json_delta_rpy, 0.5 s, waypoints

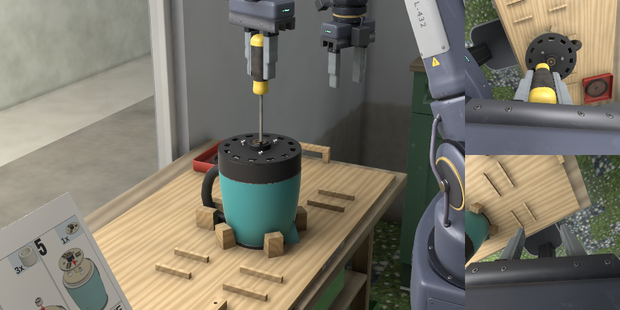R 427 -290 254, 0 1 -100, -42 -91 0, 56. L 470 19 345, 0 1 -100, 94 -35 0, 29. Base. Camera -36 1041 652, 45 -81 -38, -88 -48 -2

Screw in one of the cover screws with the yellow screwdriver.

{"right": {"position": {"x": 0.2, "y": 0.0, "z": -0.2}}, "left": {"position": {"x": 0.9, "y": -0.3, "z": -6.6}, "rotation": {"roll": 0.1, "pitch": 0.1, "yaw": 54.6}, "grip": 0.00}}
